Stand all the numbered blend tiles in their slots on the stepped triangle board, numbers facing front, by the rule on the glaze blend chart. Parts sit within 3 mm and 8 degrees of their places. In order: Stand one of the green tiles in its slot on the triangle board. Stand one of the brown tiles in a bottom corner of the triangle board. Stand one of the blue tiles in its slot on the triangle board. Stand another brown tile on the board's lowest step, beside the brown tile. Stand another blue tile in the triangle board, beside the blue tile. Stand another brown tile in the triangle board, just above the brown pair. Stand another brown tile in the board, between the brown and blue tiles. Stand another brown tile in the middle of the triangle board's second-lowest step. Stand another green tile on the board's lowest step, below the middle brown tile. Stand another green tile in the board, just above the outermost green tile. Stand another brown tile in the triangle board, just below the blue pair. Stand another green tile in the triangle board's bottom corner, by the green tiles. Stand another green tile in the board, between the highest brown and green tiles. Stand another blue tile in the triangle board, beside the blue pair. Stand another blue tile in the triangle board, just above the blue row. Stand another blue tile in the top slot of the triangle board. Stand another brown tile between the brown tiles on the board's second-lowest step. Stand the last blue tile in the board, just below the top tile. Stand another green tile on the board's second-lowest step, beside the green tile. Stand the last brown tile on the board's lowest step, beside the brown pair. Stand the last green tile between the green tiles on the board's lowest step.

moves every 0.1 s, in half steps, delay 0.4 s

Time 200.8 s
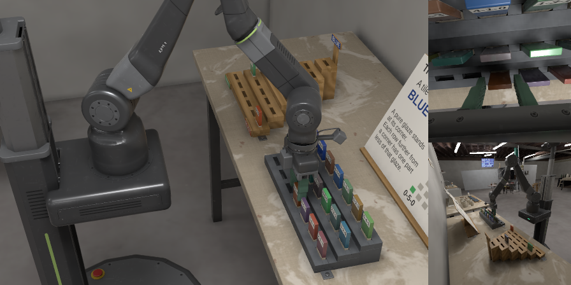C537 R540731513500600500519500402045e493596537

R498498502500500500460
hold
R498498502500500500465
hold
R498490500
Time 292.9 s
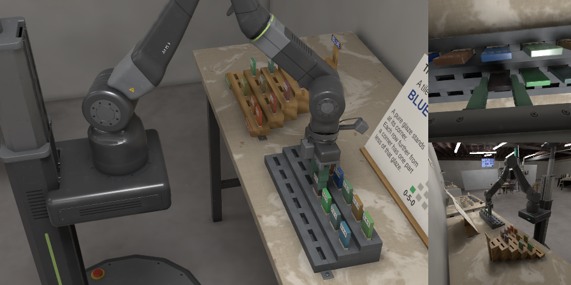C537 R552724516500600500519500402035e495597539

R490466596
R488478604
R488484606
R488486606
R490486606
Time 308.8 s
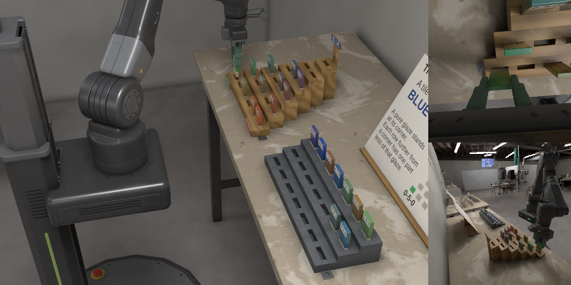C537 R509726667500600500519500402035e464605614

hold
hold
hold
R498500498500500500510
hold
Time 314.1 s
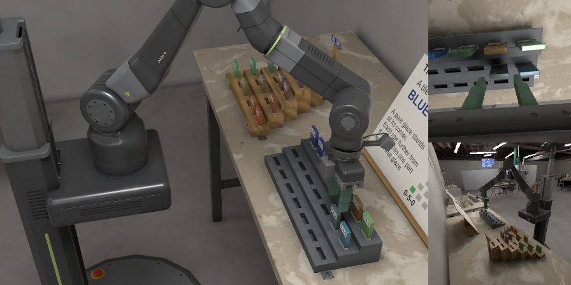C537 R558716487500600500519501402045e496600525

hold
R497498506
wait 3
R498510502
R497524504
R497536504
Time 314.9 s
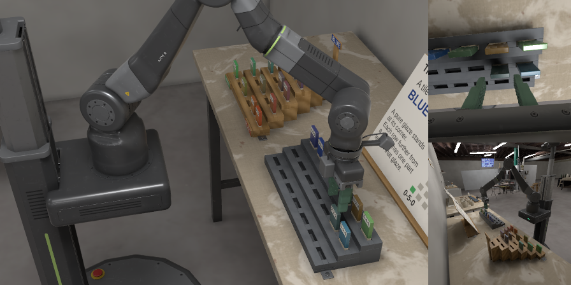C537 R558716488500600500519500402045e496600526

R497538504
R498534502
R498522502
R498510502
R498502502
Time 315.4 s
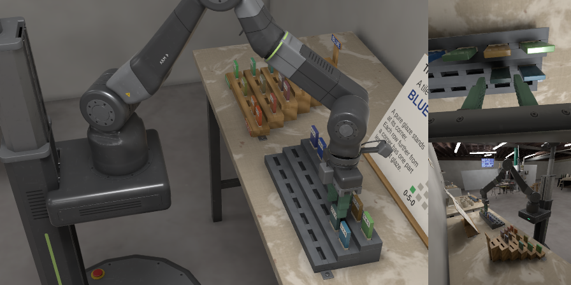C537 R558722488500600500519500402045e498602525

hold
R498498502500498500460
R498498502500498500460
R498498502500500500460
hold
R498498502500500498464
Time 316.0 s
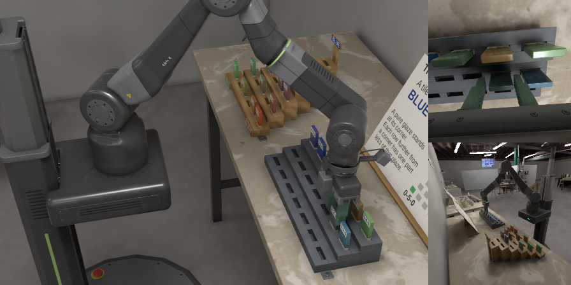C537 R558727488500600500519500402045e501604524

hold
R498490502
R498474502
R497450506
R497428514
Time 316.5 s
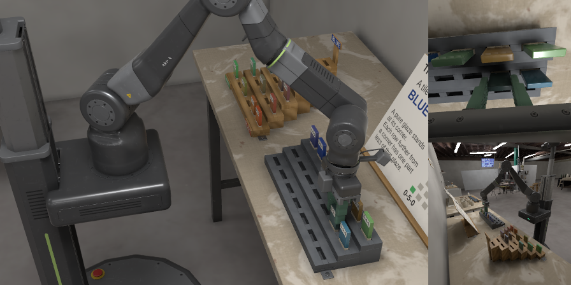C537 R558726488500600500520500402035e500604524

R495424536
R491440568
R486462593
R485476607
R485486611
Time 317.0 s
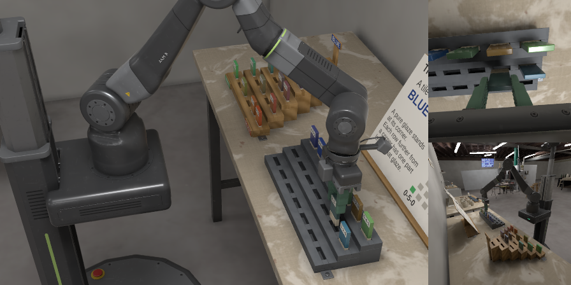C537 R558717489501600500520500402035e496599526

R485488611
R485488609500500500500
R485488609
R485488611
R485488611
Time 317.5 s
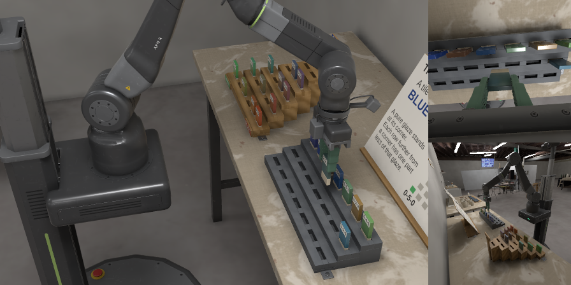C537 R555708510500600500520500402035e487591539

R485488609
R485488609
R485488609
R485490609
R485490609
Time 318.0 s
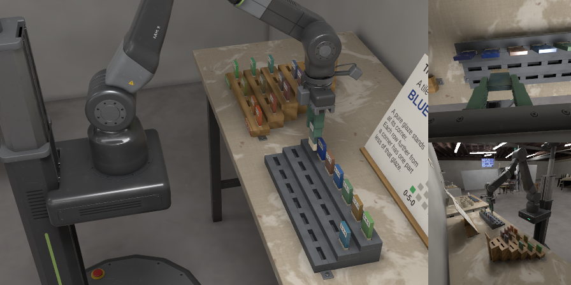C537 R551705543500600499520499402035e480587552

R485488609
R485488609
R485488609
R485490607
R487488608
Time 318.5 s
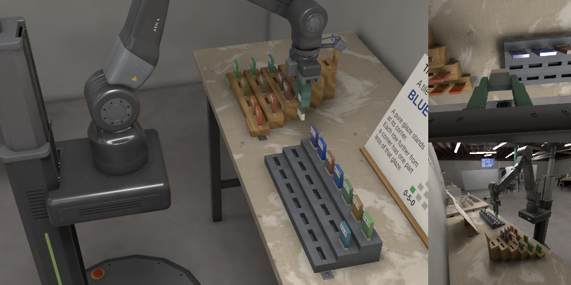C537 R548702572500600499520499402035e475586564

R485488607
R485488609
R485488609
R485490607
R486498605
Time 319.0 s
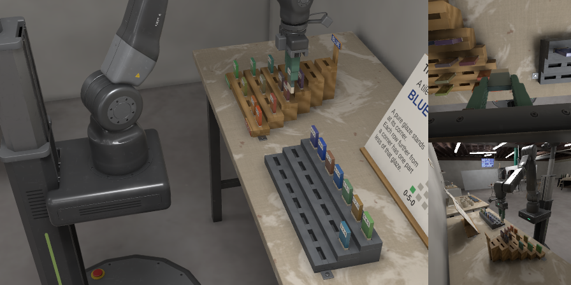C537 R544699602500600499520499402035e473588575

R486512603
R490534586
R491560555
R495566527
R497554507
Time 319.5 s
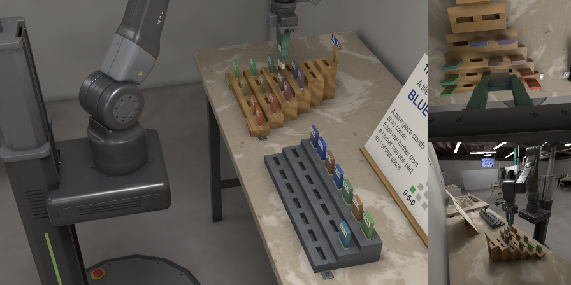C537 R541697631500600499520499402035e473592589

R498532500
R498512498
hold
hold
hold
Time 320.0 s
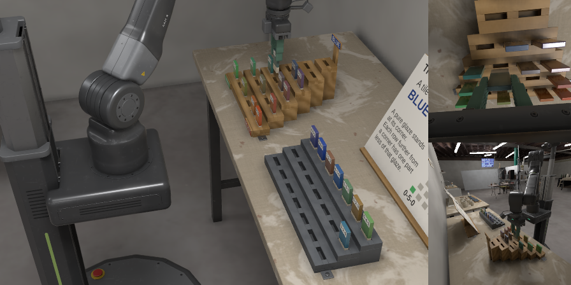C537 R539710645500600500520500402035e477601600

hold
R499498496
R499498494
R499498494
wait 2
R498508498
R498518498
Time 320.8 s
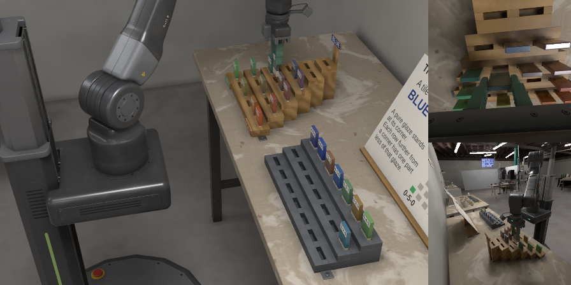C537 R539713645500600500520500402035e477601600

R498522498
R498520498
R498522498
R498522498
R498518498
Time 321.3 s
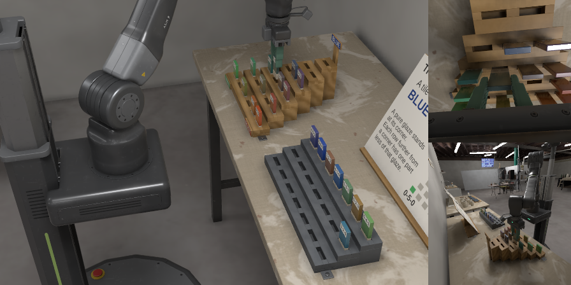C537 R539716645500600500520500402035e478602601

R498512498
hold
hold
R498500498500500500510
hold
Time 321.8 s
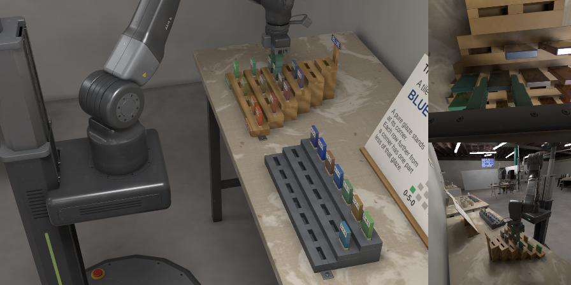C537 R539722645500600500520500402035e480605603

hold
hold
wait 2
R498494498
R500480498
R500460498
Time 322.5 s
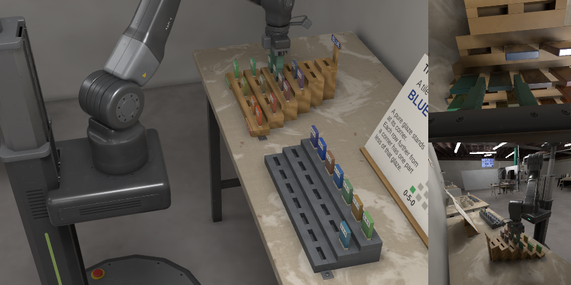C537 R539722645500600500520500402045e480605603

R500438490
R500424478
R505436444
R509460412
R513482392
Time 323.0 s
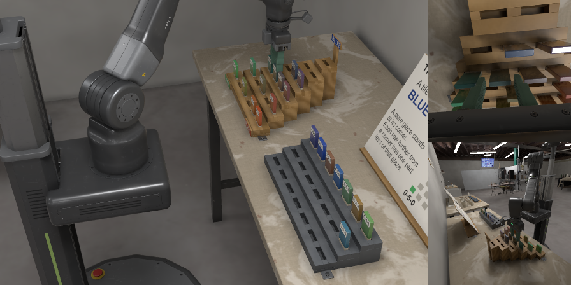C537 R539717645500600500520500402045e479603602

R512494386
R512500384
R512500384
R512498384
R512500384
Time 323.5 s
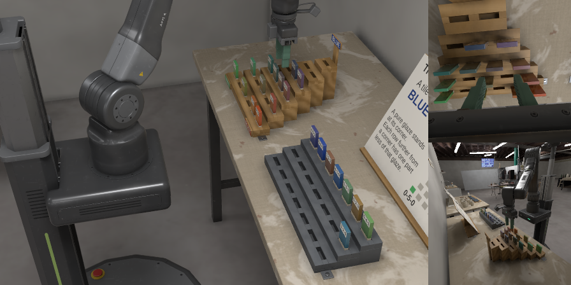C537 R542705625500600500520500402045e475594589

R512500384
R512500384
R512500386
R512500386
R512500386
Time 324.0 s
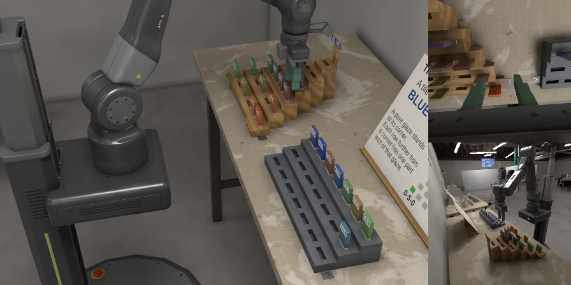C537 R546706594500600500520500402045e476589575

R512500384
R512500386
R512500386
R512500386
R512502386
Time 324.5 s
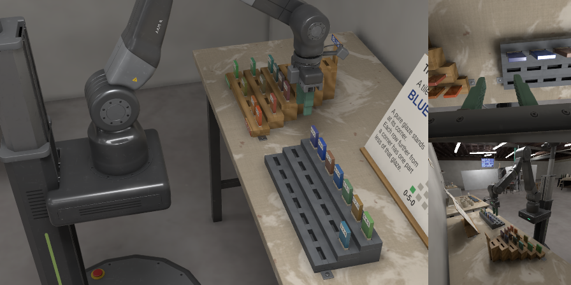C537 R549706564500600501520501402045e479587562

R514502387
R512500386
R512498386
R512500386
R511500388
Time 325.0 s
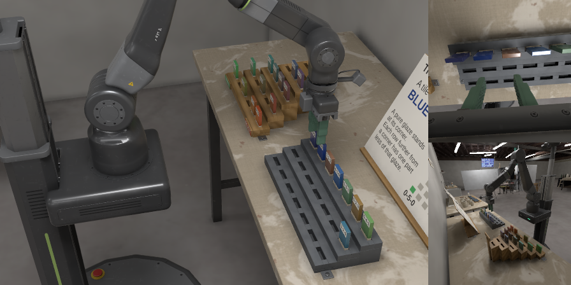C537 R553707533500600501520501402045e483588549

R511502388
R511500388
R511504390
R512518398
R509532412
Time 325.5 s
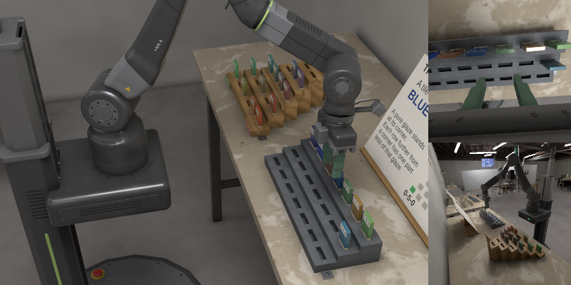C537 R557707502500600501520501402045e489593535

R504538446
R500534478
R499520496
hold
hold
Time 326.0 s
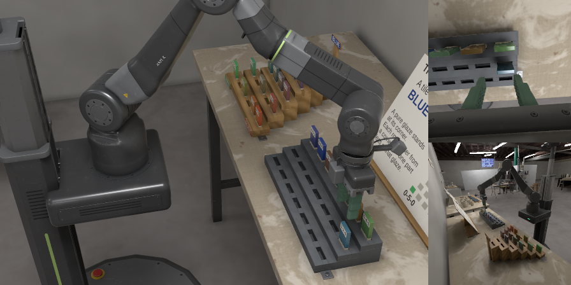C537 R560712475500600501520501402045e496601520

hold
hold
hold
R497498506
hold
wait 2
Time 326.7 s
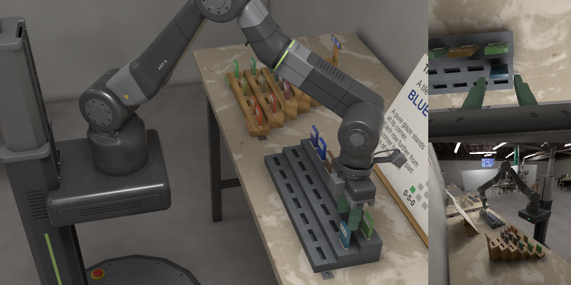C537 R561716474500600500520500402045e498604518

R500510502
R500522502
R498534502
R498538502
R498534502
R498524502
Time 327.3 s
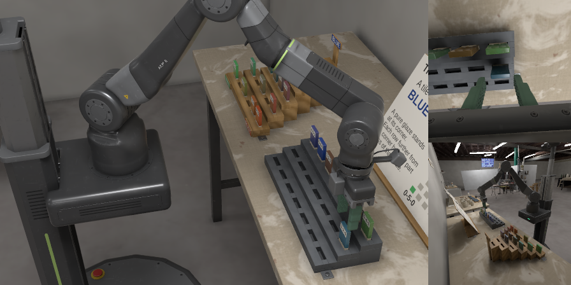C537 R560716474500600500520500402045e499604518

hold
hold
R498498502
R498498502500500500460
R498498502500500500460
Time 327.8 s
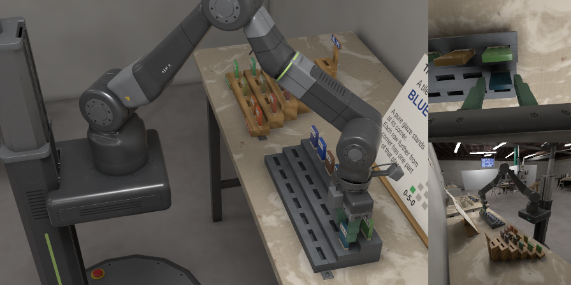C537 R561726475500600500520500402045e502608517

R498498502500500500460
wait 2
R498498502500500500490
R498490502500500500490
R498474502500500500490
R497448504
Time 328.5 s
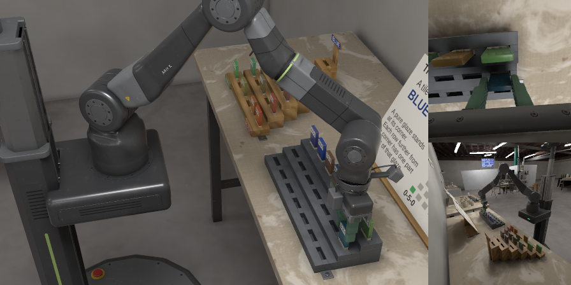C537 R561726475500600500520500402035e503609517

R498422510
R496412530
R494420560
R493442586
R492464602
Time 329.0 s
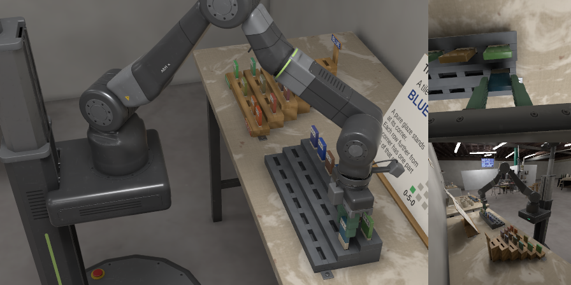C537 R561723475500600500520500402035e500606518

R491478608
R493486611
R490488612
R490490612
R491488610
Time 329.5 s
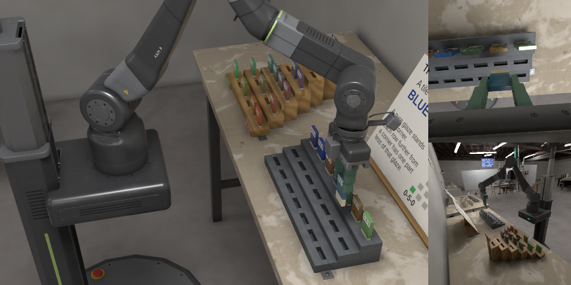C537 R560704489500600500520500402035e491595529

R493490611
R492490613
R491490612
R491490610
R491490610
